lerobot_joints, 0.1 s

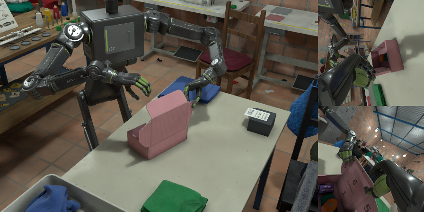R joints 46 50 -43 122 67 -43 2, 473 -70 294, 34 42 -84, 47 70 54, 41, tips 14 19 124, 21 75 125, 3 75 126, -12 76 122, -28 78 109. L joints 68 56 -77 89 131 -60 -134, 500 170 181, 52 -47 -71, 68 73 1, 0, tips 14 -37 123, 22 -49 124, 2 -53 125, -12 -61 121, -28 -60 109. Torso joints 437. Base. Camera 1605 -667 1059, -72 43 -54, 50 86 2
{"right_j1.pos": 46.2, "right_j2.pos": 50.2, "right_j3.pos": -42.8, "right_j4.pos": 122.4, "right_j5.pos": 67.4, "right_j6.pos": -42.8, "right_j7.pos": 2.2, "right_grip.pos": 43, "right_thumb_x.pos": 14.5, "right_thumb_y.pos": 18.8, "right_thumb_z.pos": 124.3, "right_index_x.pos": 20.7, "right_index_y.pos": 75.1, "right_index_z.pos": 125.2, "right_middle_x.pos": 3.4, "right_middle_y.pos": 74.9, "right_middle_z.pos": 125.5, "right_ring_x.pos": -12.4, "right_ring_y.pos": 76.0, "right_ring_z.pos": 121.8, "right_little_x.pos": -27.7, "right_little_y.pos": 78.1, "right_little_z.pos": 109.5, "left_j1.pos": 68.1, "left_j2.pos": 56.1, "left_j3.pos": -77.4, "left_j4.pos": 89.5, "left_j5.pos": 130.6, "left_j6.pos": -59.8, "left_j7.pos": -133.7, "left_grip.pos": 0, "left_thumb_x.pos": 13.8, "left_thumb_y.pos": -37.4, "left_thumb_z.pos": 123.4, "left_index_x.pos": 22.4, "left_index_y.pos": -48.8, "left_index_z.pos": 124.0, "left_middle_x.pos": 2.0, "left_middle_y.pos": -53.1, "left_middle_z.pos": 124.7, "left_ring_x.pos": -12.4, "left_ring_y.pos": -60.5, "left_ring_z.pos": 120.6, "left_little_x.pos": -27.8, "left_little_y.pos": -59.9, "left_little_z.pos": 108.6, "t1.pos": 437.1, "forward.pos": 0.0, "left.pos": 0.0, "turn_left.pos": 0.0}

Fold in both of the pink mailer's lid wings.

{"right_j1.pos": 51.5, "right_j2.pos": 52.2, "right_j3.pos": -44.7, "right_j4.pos": 118.3, "right_j5.pos": 83.9, "right_j6.pos": -47.9, "right_j7.pos": -13.2, "right_grip.pos": 43, "right_thumb_x.pos": 14.6, "right_thumb_y.pos": 18.8, "right_thumb_z.pos": 124.7, "right_index_x.pos": 20.9, "right_index_y.pos": 75.3, "right_index_z.pos": 125.5, "right_middle_x.pos": 3.5, "right_middle_y.pos": 75.0, "right_middle_z.pos": 125.5, "right_ring_x.pos": -12.6, "right_ring_y.pos": 76.1, "right_ring_z.pos": 121.9, "right_little_x.pos": -27.3, "right_little_y.pos": 78.1, "right_little_z.pos": 109.1, "left_j1.pos": 68.0, "left_j2.pos": 56.2, "left_j3.pos": -77.4, "left_j4.pos": 89.6, "left_j5.pos": 130.6, "left_j6.pos": -59.6, "left_j7.pos": -133.6, "left_grip.pos": 0, "left_thumb_x.pos": 17.1, "left_thumb_y.pos": -60.6, "left_thumb_z.pos": 113.2, "left_index_x.pos": 19.9, "left_index_y.pos": -38.2, "left_index_z.pos": 118.6, "left_middle_x.pos": 4.7, "left_middle_y.pos": -42.2, "left_middle_z.pos": 118.3, "left_ring_x.pos": -12.1, "left_ring_y.pos": -59.9, "left_ring_z.pos": 120.4, "left_little_x.pos": -27.8, "left_little_y.pos": -60.2, "left_little_z.pos": 108.6, "t1.pos": 437.1, "forward.pos": 0.0, "left.pos": 0.0, "turn_left.pos": 0.0}
